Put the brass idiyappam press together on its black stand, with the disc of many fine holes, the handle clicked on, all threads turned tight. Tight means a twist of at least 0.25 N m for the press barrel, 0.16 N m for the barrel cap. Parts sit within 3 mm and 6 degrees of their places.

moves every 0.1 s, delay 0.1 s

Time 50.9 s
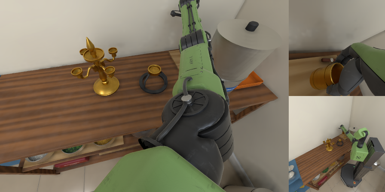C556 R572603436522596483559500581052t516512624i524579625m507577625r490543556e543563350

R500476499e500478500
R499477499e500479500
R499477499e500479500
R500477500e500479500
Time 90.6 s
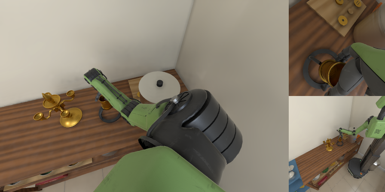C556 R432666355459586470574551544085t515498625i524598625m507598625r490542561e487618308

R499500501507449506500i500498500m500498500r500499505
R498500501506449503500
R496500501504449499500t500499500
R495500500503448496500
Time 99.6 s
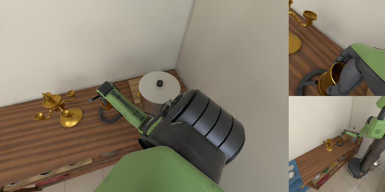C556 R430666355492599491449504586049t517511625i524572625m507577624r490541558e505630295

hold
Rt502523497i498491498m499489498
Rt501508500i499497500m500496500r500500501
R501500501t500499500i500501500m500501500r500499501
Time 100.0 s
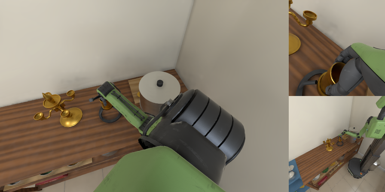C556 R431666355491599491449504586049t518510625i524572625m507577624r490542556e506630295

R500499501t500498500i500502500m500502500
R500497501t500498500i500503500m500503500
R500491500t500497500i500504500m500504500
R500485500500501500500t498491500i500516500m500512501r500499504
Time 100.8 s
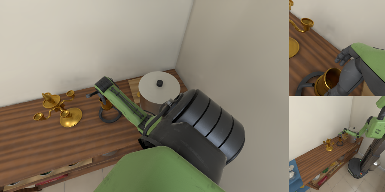C556 R431654355492599490451504587079t516498625i524592626m506592625r490540563e503628297

R500486499499501499500
R500495500
R499500500500500500500
hold
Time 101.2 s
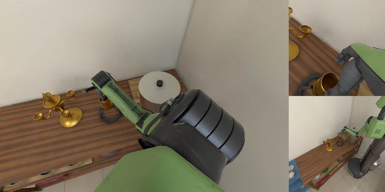C556 R431648355492599489452506588077t516501625i523593626m506592625r490540566e502628299

hold
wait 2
R501500499
hold
hold
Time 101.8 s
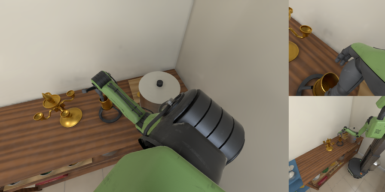C556 R431648355492599490452505588077t516501625i523593626m506592625r490540566e502628298

hold
Rm500499500
Rt499497500i498504500m499487497
Rt499492500i495509500m499465482
Rt500489499i493511499m500458463
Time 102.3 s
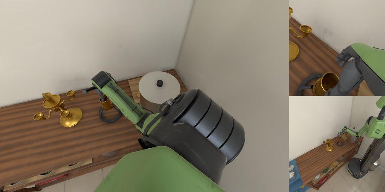C556 R431648355492599490452505588074t515497625i521598626m505575620r490540566e502628298

Rt500491498i494508498m501469455
hold
hold
Rm500499496
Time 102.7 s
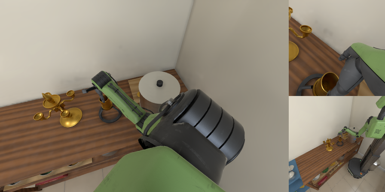C556 R431648355492599490452505588072t515488623i515606624m506544576r490540566e502628298

hold
R505499497501500501500t500513502i499492502
R514497493504499502500t500517502i499488502
R526492488509498505500t500515501i500488501
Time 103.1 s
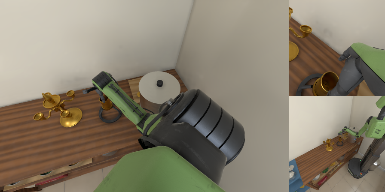C556 R433648354491599492452502587057t515498625i515598626m506544574r490540566e506629297

R538483483514497507500t500510500i500489500
R544473482518495508500t500510500i500490500
R544465485520493508500t500513500i500489500
R537459493523491507500t500511500i500489500
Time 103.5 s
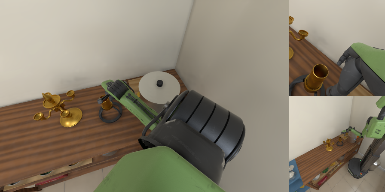C556 R450637348479597516447475581036t515513625i515584626m506544574r490540566e531632291

R528455503525488506500t500508500i500489500
R517457513526485504500t501505499i501494499m500500499
R507464524525484502500t500499500i500497500m500500501
R501471535523483500500t500504499i500493499m500500499
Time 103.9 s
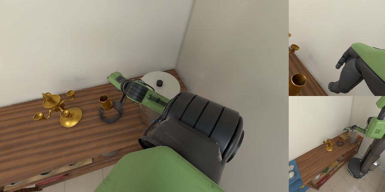C556 R458619354467584544435446554023t515521624i515574625m506544574r490540566e557618305

R498477544522482498500t501513497i502484497m500500497r500500498
R500482551521482496500t500501500i500501500m500501500r500500501
R505486555519483494500t499496501i499506501m500500502r500500501
R511489556518483491500t499492501m500500502
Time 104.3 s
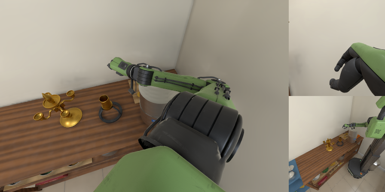C556 R458611375458571557422440518018t515524624i516571625m506544574r490540566e569591326

R518492555517483490500
R525495551517483488500
R533498547516483487500
R539502542517482486500
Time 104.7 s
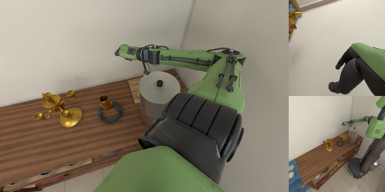C556 R469608397454563563413454483023t515520624i515573625m506544574r490540566e571568335

R546505536518482486500
R550507529519482487500
R554509523520481490500
R556510515521482493500
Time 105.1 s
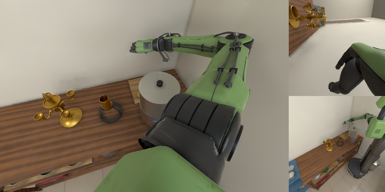C556 R489611411447554566416479450023t515520624i515573625m506544574r490540566e571560337

R557510509523483497500
R550508502521486501500
R537508497516490503500
R522505496510494502500
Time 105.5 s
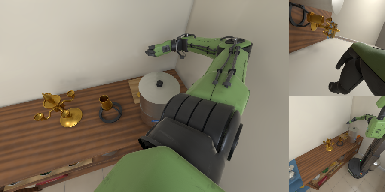C556 R510614413434534567428498430023t515520624i515573625m506544574r490540566e572565335

R508502497504497501500
hold
R499500500500500500500
hold
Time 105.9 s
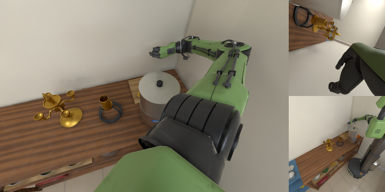C556 R512614412432531566430500428023t515520624i515573625m506544574r490540566e572566335

R500502500
R500505500e500506500
R499509500e500510500
R499513501e500514500
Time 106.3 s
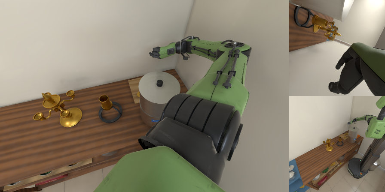C556 R512614412432531566430500428023t515520624i515573625m506544574r490540566e572567335

R499517501e500518500
R500522500e500522500
R500525500e500524499
R500528500e501526499
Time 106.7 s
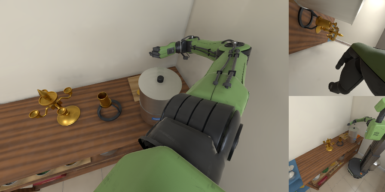C556 R512614412432531567430500429023t515520624i515573625m506544574r490540566e572567335

R500527500e501525499
R500525500e500524499
R499523501e500523500
R499523501e500523500
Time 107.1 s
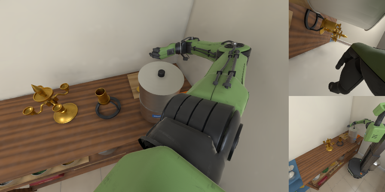C556 R512615412433531567430500429023t515520624i515573625m506544574r490540566e572567335

R499524501e500523500
R500524501e500523500
R500524501e500523500
R500523501e500523500
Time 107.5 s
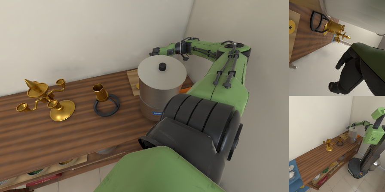C556 R512615412433531567429500429023t515520624i515573625m506544574r490540566e572567334

R499523501e500523500
R499523501e500523500
R500522501e500522500
R500523501e500523500
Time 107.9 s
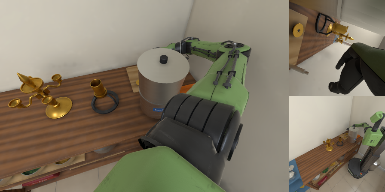C556 R512615412433531567430500429023t515520624i515573625m506544574r490540566e572567335

R500524500e500523500
R499524500e500524499
R500523501e500523500
R500523501e500523500
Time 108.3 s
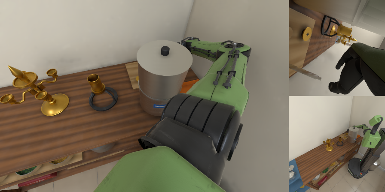C556 R512615412432531567430500429023t515520624i515573625m506544574r490540566e572567335

R500523501e500523500
R499523501e500523500
R499520501e500522500
R500516501e499519501
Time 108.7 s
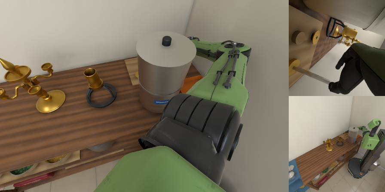C556 R512615412432531567430500429023t515520624i515573625m506544574r490540566e572566335

R500512500e500514501
R500507500e500508500
hold
hold
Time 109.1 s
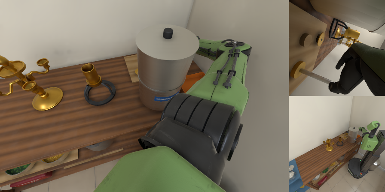C556 R512613412432531566430500428023t515520624i515573625m506544574r490540566e572566335

hold
hold
R494501505500504500500
R489501510500508500500t500504500i500496500
R487500512500509500500i500495500
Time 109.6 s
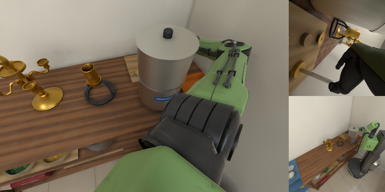C556 R510614414434531569427500431023t515520624i515573625m506544574r490540566e572567335

R489500511500509500500t500504500i500495500
R490500509500508500500t500503500i500495500
R492500507500506500500t500503500i500495500
R496500504t500503500i500495500
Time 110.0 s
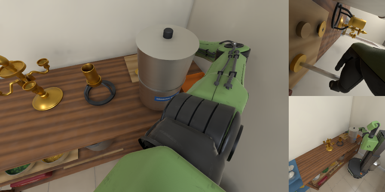C556 R506614419443531576420500440015t515525624i515567626m506544574r490540566e572568335

R499500501500501500500t500503500i500495500
Rt500503500i500494500
Rt500503500i501494500
Rt500504500i501494500
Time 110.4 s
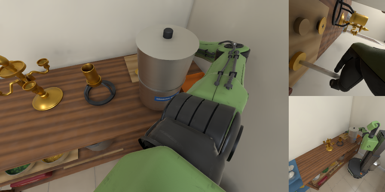C556 R506614420445531577419500442008t515528624i515560626m506544574r490540566e572568335

Rt500504500i501494500
Rt500504501i500498500
Rt500504500i500500499
Rt500502499i501494498
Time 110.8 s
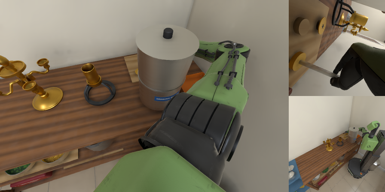C556 R506614420444531577419500442003t515532625i516557626m506544574r490540566e572568335

Rt501506498i502488497m500500498r500500498
Rt501510497i503484495m500500497r500500497
Rt501512496m500500497r500500497
Rt501514496i502486495m500500497r500500497
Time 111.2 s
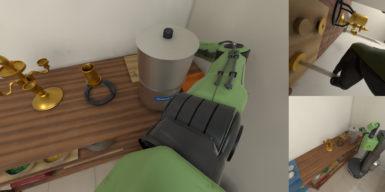C556 R506614420444531577419500442002t515532624i517554626m506544572r490540564e572568335

Rm500500497r500500497
Rm500500497r500500497
Rm500500497r500501497
hold
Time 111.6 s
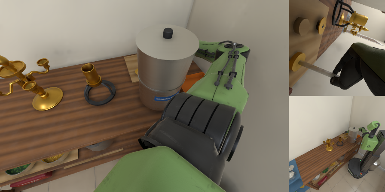C556 R506614420444531577419500442001t515532624i517554626m506544568r490540560e572568335

Rm500500497r500501497
R500500500
Rm500500497r500501498
hold
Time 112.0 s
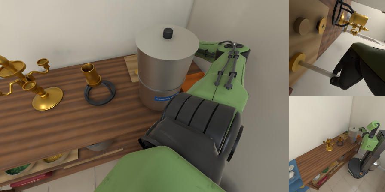C556 R506614420444531577419500442001t515532624i517554626m506544564r490542556e572568335

hold
R499499500t502514496m500501499r500501499
R499496500e500496500
R500491500e500491500
R500485500e500485500
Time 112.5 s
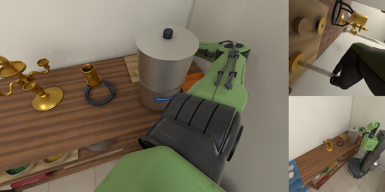C556 R506614420444531577419500442002t516533624i517554626m506545563r490543555e572567335

R500481499e500482500
R500476499e500479500
R500473499e500476501
R500473499e500475501
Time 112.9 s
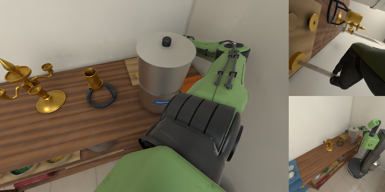C556 R506613420444531577419500441002t516533624i517554626m506545563r490543555e572567335

R500475498e500476500
R500475498e500477500
R500476499e500477500
R500475499e500477500
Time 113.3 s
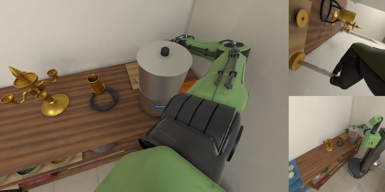C556 R506612420444531577419499441002t516533624i517554626m506545563r490543555e572568335

R500475498e500477500
R500475498e500477500
R500476498e500477500
R500476499e500477500
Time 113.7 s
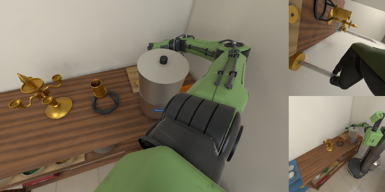C556 R506612420444531577419499441002t516533624i517554626m506545563r490543555e572568335

R500476499e500477500
R500476498501501500500e500478500
R500476498e500478500
R500475498e500477500
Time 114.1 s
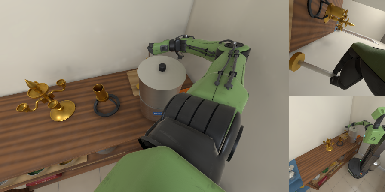C556 R506613420444531577419500441002t516533624i517554626m506545563r490543555e572567335

R500475499e500477500
R500475499e500477500
R500476498e500477500
R500476498e500477500
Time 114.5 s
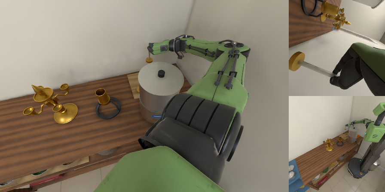C556 R506613420444531577419500441002t516533624i517554626m506545563r490543555e572567335

R500475498e500476500
R500475498e500476500
R500477498e500477500
R500480498e500479499
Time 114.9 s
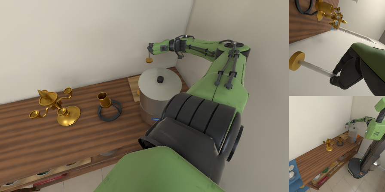C556 R506613420444531577419500441002t516533624i517554626m506545563r490543555e572567335

R500484499e500483499
R500489499e500489499
R500494499
hold
